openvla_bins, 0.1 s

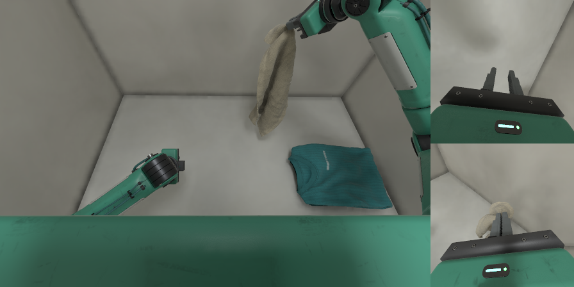R 214 -333 512, -30 -30 91, 69 -72 -1, 3. L -146 74 697, -1 1 100, 0 -100 1, 28. Base. Head 0 57. Camera 1638, 0 -54 -84

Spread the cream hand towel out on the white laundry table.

116 126 120 131 126 128 6 128 128 128 128 128 128 66 128 128 128 128 128
